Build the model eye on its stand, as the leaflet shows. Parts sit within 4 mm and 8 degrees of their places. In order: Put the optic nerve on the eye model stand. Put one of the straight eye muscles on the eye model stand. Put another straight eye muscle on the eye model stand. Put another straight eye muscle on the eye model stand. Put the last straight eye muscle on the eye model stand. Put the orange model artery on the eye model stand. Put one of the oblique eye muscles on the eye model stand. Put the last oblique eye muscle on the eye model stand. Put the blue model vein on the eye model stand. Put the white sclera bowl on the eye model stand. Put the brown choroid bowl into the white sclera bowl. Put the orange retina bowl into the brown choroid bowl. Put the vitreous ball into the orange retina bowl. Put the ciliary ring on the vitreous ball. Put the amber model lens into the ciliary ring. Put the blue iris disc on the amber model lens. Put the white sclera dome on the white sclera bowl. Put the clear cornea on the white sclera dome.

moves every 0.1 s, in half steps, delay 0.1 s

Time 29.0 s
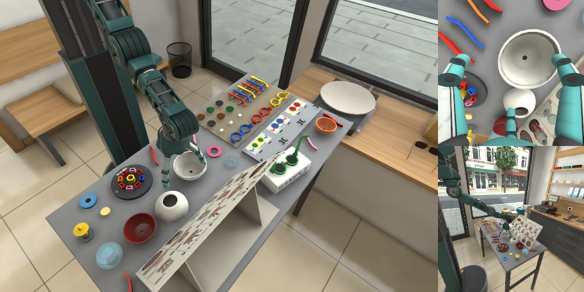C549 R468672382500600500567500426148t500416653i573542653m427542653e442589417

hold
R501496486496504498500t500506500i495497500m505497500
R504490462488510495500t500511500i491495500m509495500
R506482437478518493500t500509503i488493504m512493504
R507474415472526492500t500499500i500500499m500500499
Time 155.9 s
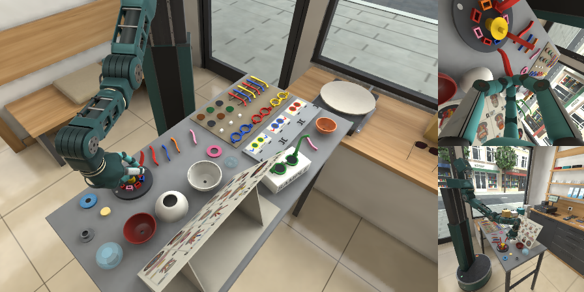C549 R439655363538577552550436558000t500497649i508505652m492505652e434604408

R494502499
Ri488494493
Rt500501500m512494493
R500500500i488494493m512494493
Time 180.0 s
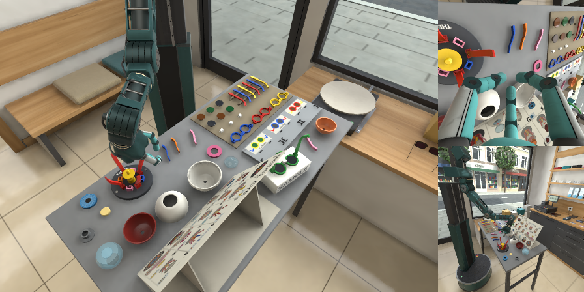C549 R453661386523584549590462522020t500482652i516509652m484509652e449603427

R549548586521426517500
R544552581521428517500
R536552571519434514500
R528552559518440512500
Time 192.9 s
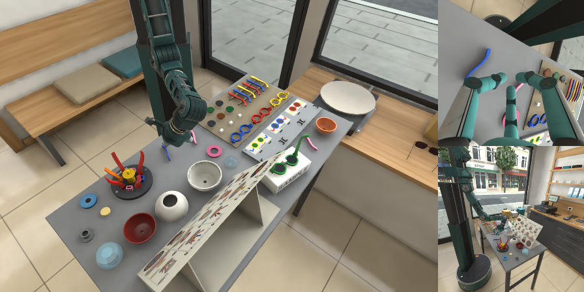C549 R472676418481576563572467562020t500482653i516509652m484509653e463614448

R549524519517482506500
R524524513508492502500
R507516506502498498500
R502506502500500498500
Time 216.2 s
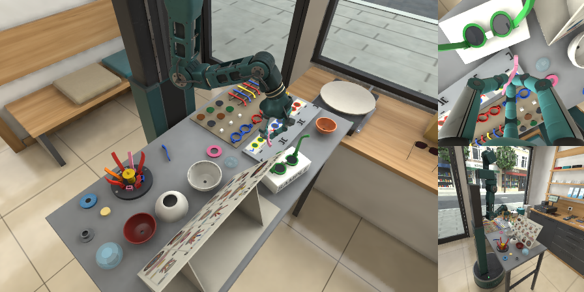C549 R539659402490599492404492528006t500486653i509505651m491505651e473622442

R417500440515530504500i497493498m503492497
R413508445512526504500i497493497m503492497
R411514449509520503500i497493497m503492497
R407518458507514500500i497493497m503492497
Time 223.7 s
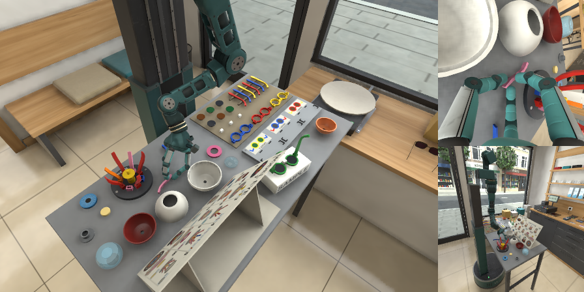C549 R460685380473569433407464501018t500484651i515509653m485509652e510617454

hold
Rt500496502m499501501
Rt500500502i498499500m501499501
Rt500502501i496497500m503498501
Rt500503501m504498500
Rt500504501i495497500m504497500
Rt500504501i495497500m504497500
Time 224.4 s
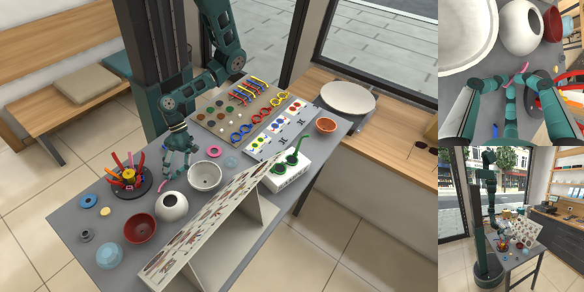C549 R460686380473569433407464501008t500489652i511506653m489506652e510617454

Rt500504501i495497500m504498500
Rt500498500i495497500m499500500
Rt500502499i498499499m503498499
Rt500505497i495497496m507496496
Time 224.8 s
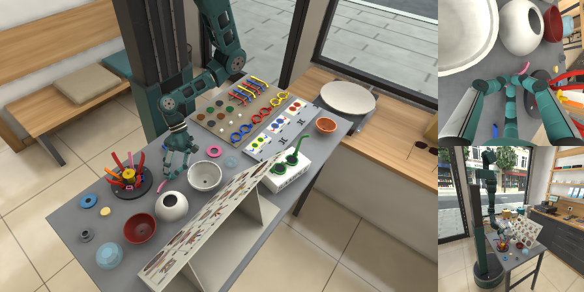C549 R460686380473569433407464501004t500490653i507504653m490506653e510617454

Rt500509496i491495494m511493494
R500502500t500510495i490494493m512493493
R500494500
R500484500
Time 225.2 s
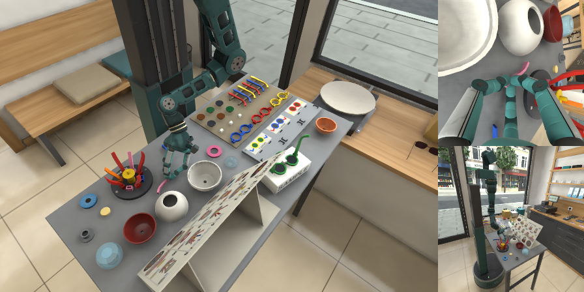C549 R460685380473569433407464501001t500491652i505503651m491505653e510617454

R500472500t500508496i494497497m510494494
R500468500t500507497i498499500m509494495
R500478500m509494495
Ri499500500m509494495
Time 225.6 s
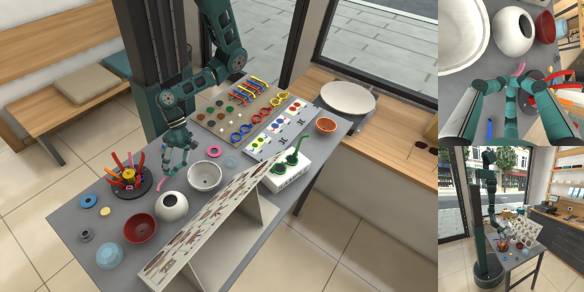C549 R460680380473570434407464500000t500491653i504502651m491505653e511616455

R500498500m509493494
Rm509493494
R501496502m509493494
R506476506505500497500m508493495
R514452507510498493500m508493495
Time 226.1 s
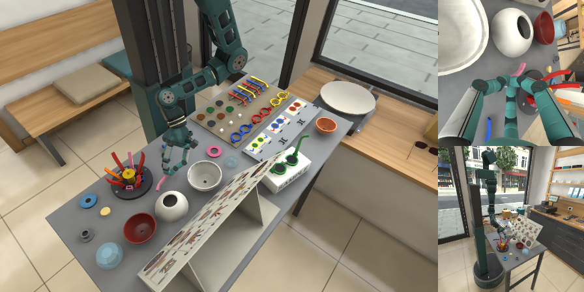C549 R460678381473571434406465500000t500491653i504502651m491505653e512616456

R529438504519490489500m508492494
R544436502528484491500t499508496m509492494
R552446494529484497500t499509495m510491493
R556460487524484501500t499510494i497498498m511490492
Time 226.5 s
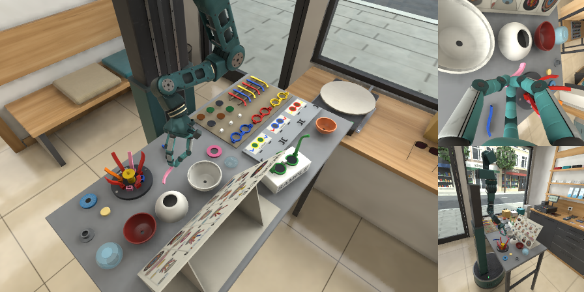C549 R469665381482582446406471486000t500491653i504502651m491505653e504617461

R560470482522484500500t499509495i499499499m510491493
R566472480520484501500t499507496i501500500m508492494
R578470479516486499500t499507496m508491494
R589468482515490497500t499509495i499499500m510490493
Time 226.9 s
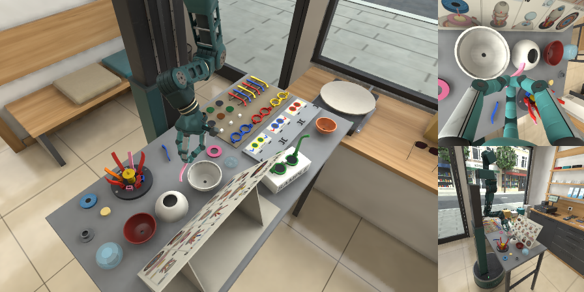C549 R481659378486589456408472473000t500491652i504503651m491505652e489620459

R599466487514494493500t499510495m511489492
R604466493512496489500t499511494i498498499m512489491
R597468500506502491500t499510495m511489492
R585470505502506492500t499510495m511489492
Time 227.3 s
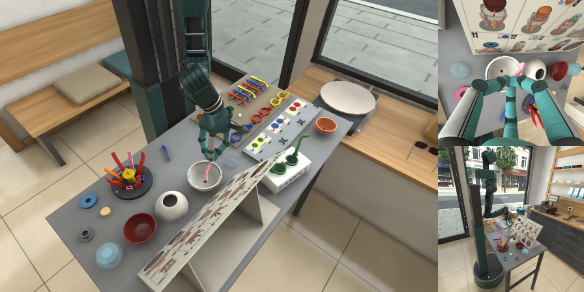C549 R502652376492593464408479467000t500491652i504502651m491505652e480622450

R568476508499508491500t499510495m511489492
R550482507497508492500t499510495m511489492
R527492504t499509495i499499500m509490493
Rt499507496i500500501m508492494
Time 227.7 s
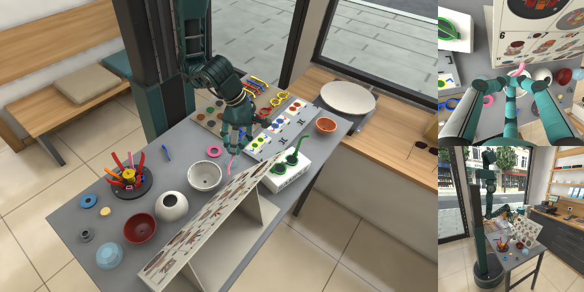C549 R516648378494593464405483472000t500491652i504502651m491505652e479623446

R500500500t499507496m508492494
Rt499508496m509491494
Rt499508496i500500499m509491494
Rt499508496m509491494 B493500500
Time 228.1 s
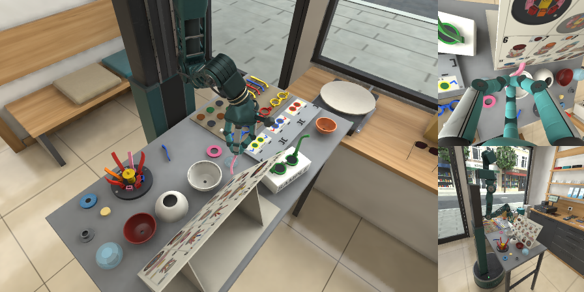C549 R516648378494593464405483472000t500491652i505503651m491505652e479623447

Rt499508496m509491494 B482500500
Rt499508496m509491494 B469500500
R492496506t499508496m509491494 B458500499
Rt499508496m509491494 B448500499
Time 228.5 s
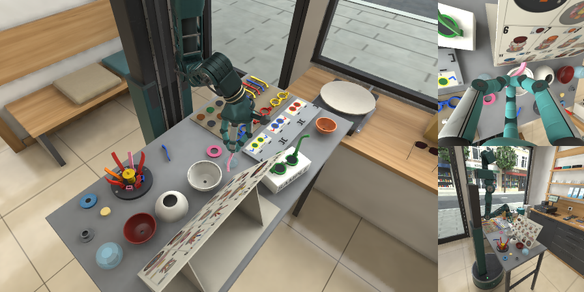C549 R510648383494593464406483472000t500491652i505503651m491505652e470623454

R493498504499500498500t499508496m509491494 B441500499
Rt499508496m509491494 B436500500
Rt499508496m509491494 B435500500
Rt499508496m509491494 B437500500
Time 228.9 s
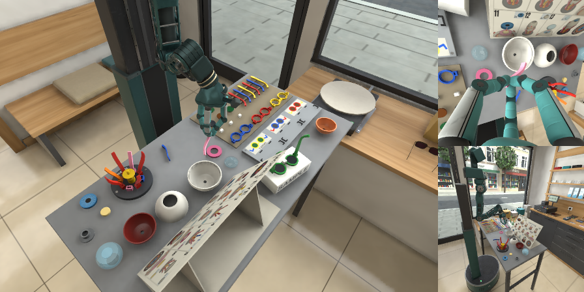C549 R487648403494593464405483472000t500491652i505503651m491505652e449623472

Rt499508496m509491494 B441500500
R502500499t499508496m509491494 B448500500
R503500498t499508496m509491494 B456500500
Rt499508496m509491494 B468500500
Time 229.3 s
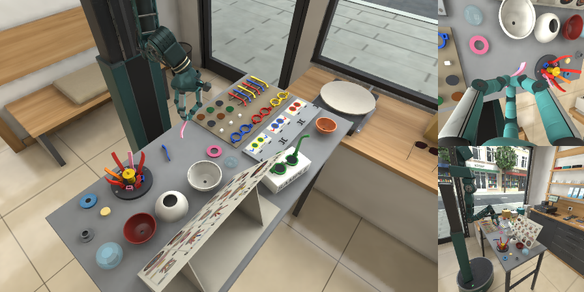C549 R469647418495593463405484472000t500491652i505503651m491505652e432623487

Rt499508496m509491494 B480500500
Rt499508496m509491494 B492500499
Rt499508496m509491494 B500500494
Rt499508496m509491494 B503500483
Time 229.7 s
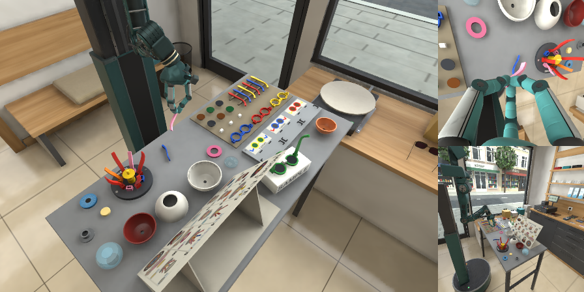C549 R465647422495593463405484472000t500491652i505503651m491505652e428623490

Rt499508496m509491494 B504500471
Rt499508496m509491494 B504500459
Rt499508496m509491494 B505500449
R497500500t499508496m509491494 B506500440
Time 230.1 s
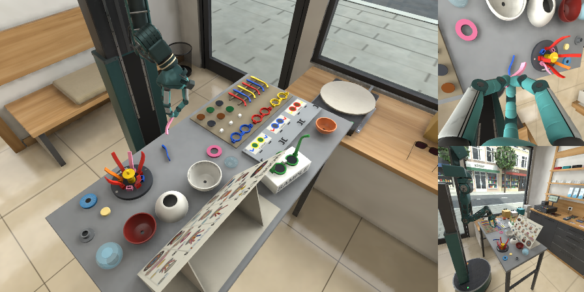C549 R458647415490593464403483484000t500491652i505503651m491505652e429623488

Rt499508496m509491494 B507500433
Rt499508496m509491494 B507500427
Rt499508496m509491494 B508500423
Rt499508496m509491494 B508500421
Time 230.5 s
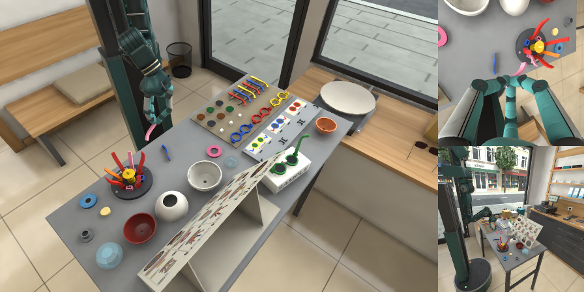C549 R443648406483593467402483505000t500491652i505503651m491505652e430623483

Rt499508496m509491494 B508499421
Rt499508496m509491494 B508499422
Rt499508496m509491494 B508500426
R500500500t499508496m509491494 B507500432
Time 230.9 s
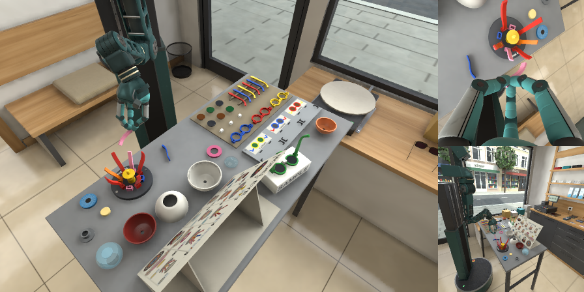C549 R424648400476593472405483527000t500491652i505503651m491505652e430623478

Rt499508496m509491494 B506500439
Rt499508496m509491494 B505500447
Rt499508496m509491494 B505500456
Rt499508496m509491494 B504500467
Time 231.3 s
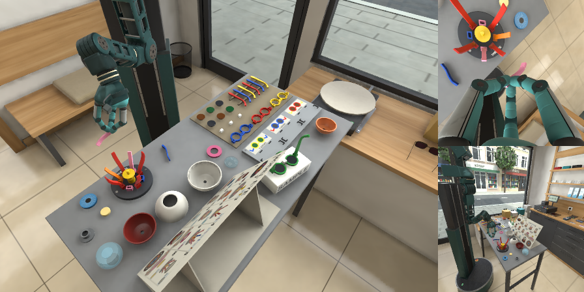C549 R411648398472593477411483542000t500491652i505503651m491505652e429623474

Rt499508496m509491494 B502500479
R502500499t499508496m509491494
Rt499508496m509491494
Rt499508496m509491494
